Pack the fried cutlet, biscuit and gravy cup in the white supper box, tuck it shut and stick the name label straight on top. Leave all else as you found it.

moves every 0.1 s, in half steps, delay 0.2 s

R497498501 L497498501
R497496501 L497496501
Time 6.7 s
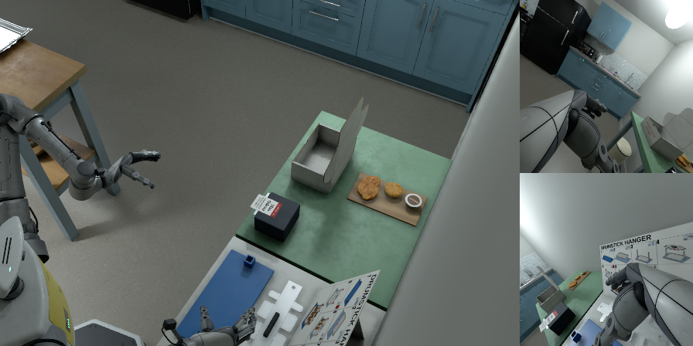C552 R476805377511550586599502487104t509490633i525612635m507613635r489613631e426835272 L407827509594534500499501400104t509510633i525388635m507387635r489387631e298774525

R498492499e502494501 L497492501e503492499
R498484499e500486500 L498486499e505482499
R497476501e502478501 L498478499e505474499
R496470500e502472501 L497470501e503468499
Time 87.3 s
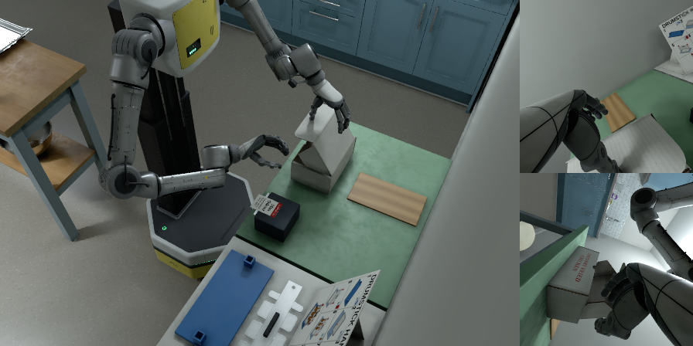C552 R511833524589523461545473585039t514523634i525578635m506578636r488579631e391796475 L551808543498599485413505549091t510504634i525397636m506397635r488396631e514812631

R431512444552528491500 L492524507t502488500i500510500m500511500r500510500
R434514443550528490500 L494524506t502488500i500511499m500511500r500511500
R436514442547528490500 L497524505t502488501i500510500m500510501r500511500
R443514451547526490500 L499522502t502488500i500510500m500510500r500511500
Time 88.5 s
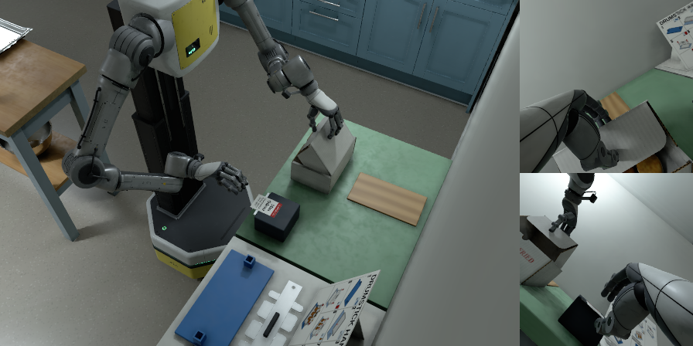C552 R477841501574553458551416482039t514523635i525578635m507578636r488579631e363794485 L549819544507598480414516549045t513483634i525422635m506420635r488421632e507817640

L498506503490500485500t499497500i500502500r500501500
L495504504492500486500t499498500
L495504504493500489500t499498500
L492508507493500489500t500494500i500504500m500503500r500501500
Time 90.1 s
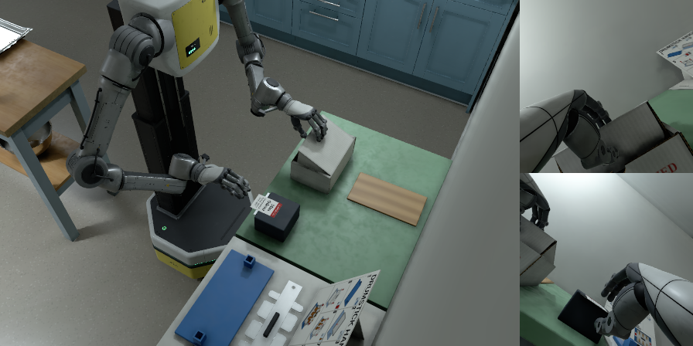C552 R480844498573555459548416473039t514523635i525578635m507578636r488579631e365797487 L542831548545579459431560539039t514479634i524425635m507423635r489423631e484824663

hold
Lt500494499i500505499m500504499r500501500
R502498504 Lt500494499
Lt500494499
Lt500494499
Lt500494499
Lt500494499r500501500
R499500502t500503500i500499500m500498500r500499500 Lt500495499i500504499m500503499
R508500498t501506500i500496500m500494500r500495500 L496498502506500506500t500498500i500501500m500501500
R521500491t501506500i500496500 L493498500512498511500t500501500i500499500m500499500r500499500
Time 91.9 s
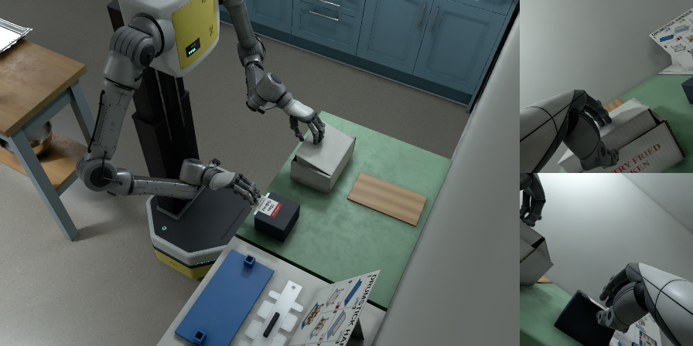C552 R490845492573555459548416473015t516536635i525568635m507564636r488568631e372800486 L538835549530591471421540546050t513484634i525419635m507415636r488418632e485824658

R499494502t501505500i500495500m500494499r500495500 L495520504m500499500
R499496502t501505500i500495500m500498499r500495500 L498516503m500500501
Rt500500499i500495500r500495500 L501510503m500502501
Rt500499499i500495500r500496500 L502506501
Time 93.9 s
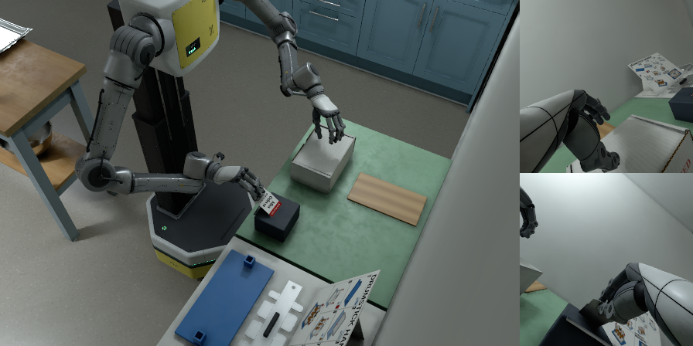C552 R494832490573555459548416473000t518546634i525558635m507557636r488552630e372797483 L555829545507585447449549571059t512487634i525412635m506411635r488411632e520804675

R516458521t500515494 L533468496516548484500
R532474537499500497500t500515494e535528511 L515466502517544482500
R544486551t500515494e551542523 L509468505516536484500
R563494567501500498500t500515494e567558539 L506480506511522488500
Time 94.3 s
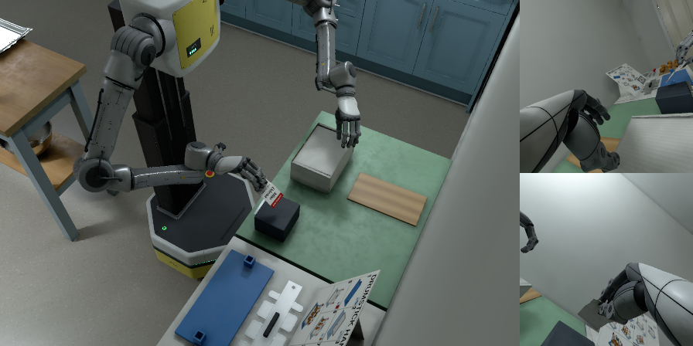C552 R497821492573555459548417473000t518546634i525558635m507557636r489552630e371796482 L566826541492588454483544588059t512487634i525412635m506411635r488411632e552769669

R577496579501500498500t500515494e583566553 L502492504506510497500
R584496590t500515494e594566561
R586494594t500515494e602560568
R588490595t499515494e604550572 L496498502500500500500
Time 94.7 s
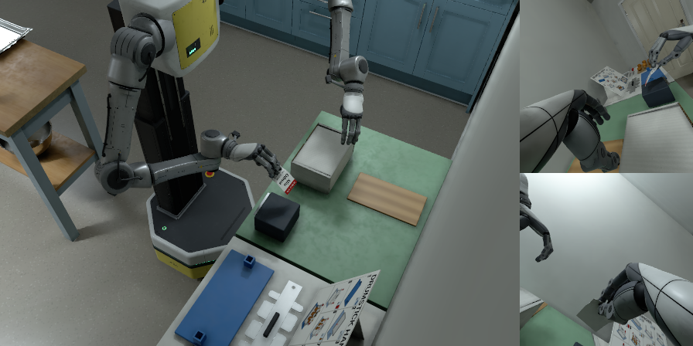C552 R510820505573554459547416473000t518546634i525558635m507557636r489552630e385807490 L568822542492592462503538593059t512487634i525412635m506411635r488411632e561748662

R586486594t499515494e606538573
R583486592t499515494e602526571
R576490584t499514494e594518569
R565494572499500502500t499514494e580510558
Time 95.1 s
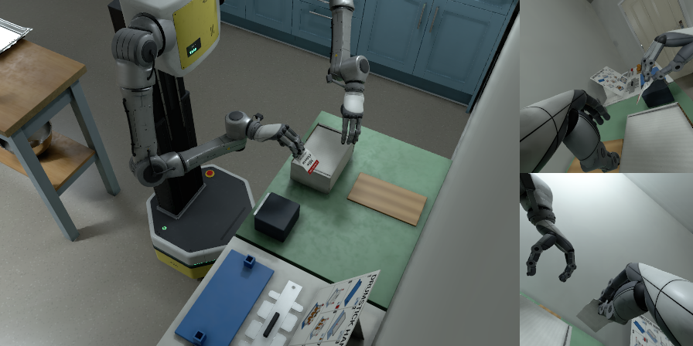C552 R529818525573554458546416473000t518546634i525558635m507557636r489552630e407819506 L568822542492592463503538593059t512487634i525412635m506411635r488411632e561747661

R553496561t499515494
R539504544502498501500t499515494
R528512532t499515494
R513510517t499515495
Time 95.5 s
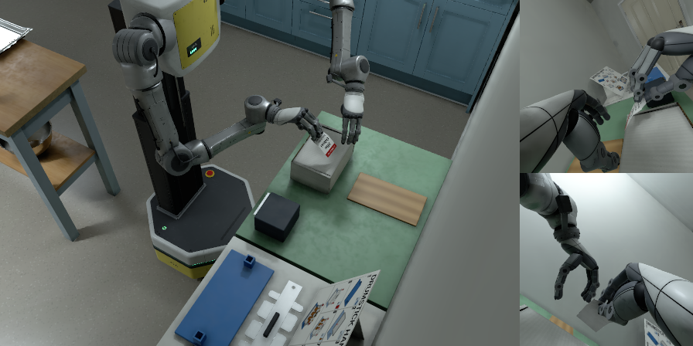C552 R545817541573554457547416473000t518545634i525558635m507556635r489552630e424821519 L568822542492592463503538593059t512487634i525412635m506411635r488411632e561747661

Rt499515495
Rt499515494
Rt498509497i498494498m500495498
Rt498509497
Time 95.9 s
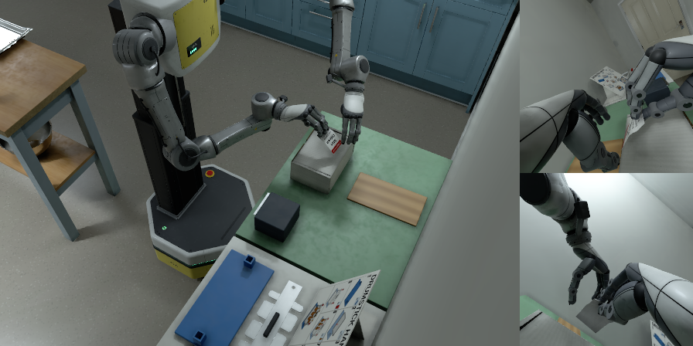C552 R549819546573554458547416473000t518546634i525558635m507556635r489552630e429821523 L568822542492592463503538593059t512487634i525412635m506411635r488411632e561747661

Rt498509497
R497498498t498510496 L497498498
R496498495t498510496 L495498497
Rt498510496
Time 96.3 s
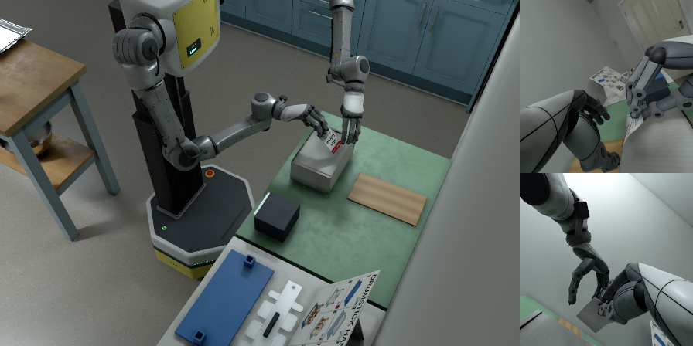C552 R549819546573555459547416473000t518545634i524558635m507556636r489552630e429821523 L568822542492592463503538593059t512487634i525412635m506411635r488411632e561747661

R495498497t497510497i500495498
R496498500t497510497m499496498
Rt497511496
R497504501497496501500t497511496 L494500494
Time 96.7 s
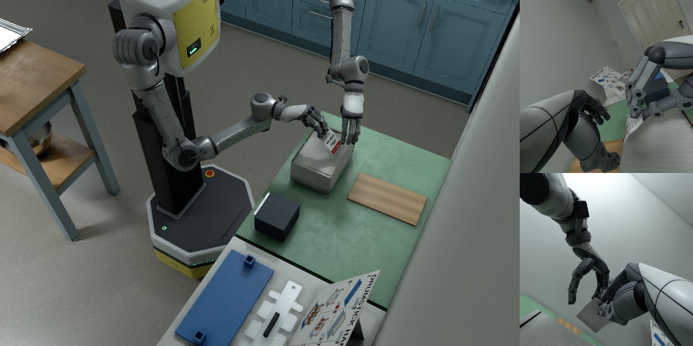C552 R549819545573555459547416473000t518545634i525558635m507556636r489552630e428821523 L567822542492592463503538593059t512487634i525412635m506411635r488411632e561748661

R496516500490488506500t497510496 L487506486
R494524499486482508500t497510496m500495497 L482512476
R492528498490484506500t497511496i498494498 L479512472
R491528499495490501500t497512495 L478512474
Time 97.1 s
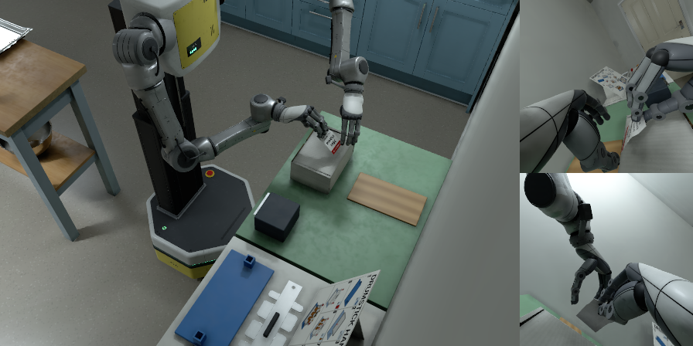C552 R549820546573555460550416478000t518545634i525558635m506556636r489552630e427821520 L567822541492592463503538593059t512487634i525412635m506411635r488411632e561749660

R489528503497496501500t497512496 L479514476
R489528507t497512496i499493497 L479514476
R489528507t497512496 L480516479
R488522505t497512496e501498498 L480520483
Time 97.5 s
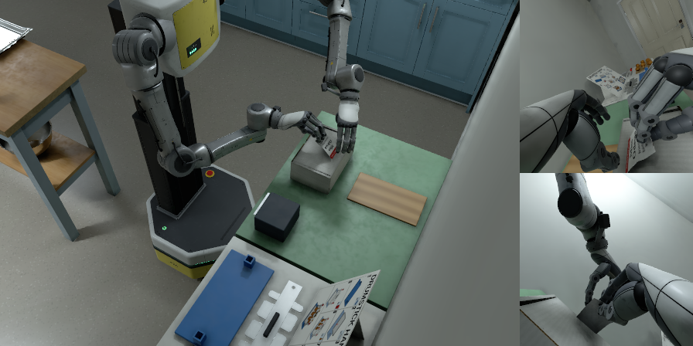C552 R547828546575554462554417487000t518545634i524558635m507556635r489552630e425820516 L562826534491592463503537593059t512487634i525412635m506411635r488411632e560755655

R493512500502500501500t497512496 L481524489
Rt496512496 L483526493
Rt496512495 L486528501
R497498501t496512495 L488522505
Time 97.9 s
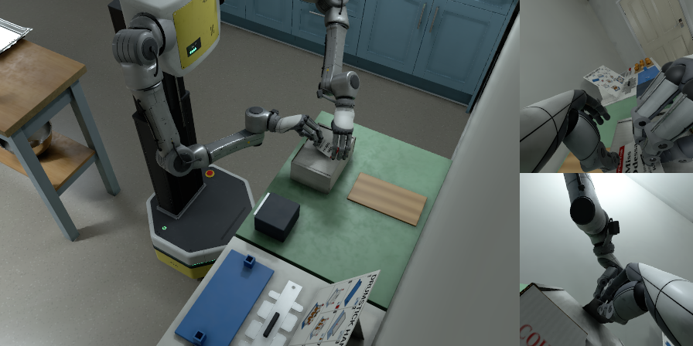C552 R546832547575555463554417486000t518545634i525558635m507556635r489552630e425820516 L559830531491592463503538593059t512487634i525412635m506411635r488411632e558760653

Rt496511495 L493512505
Rt496513495
Rt496513495 Lt499504501
Rt496510497i499495498m499496499 Lt499505501
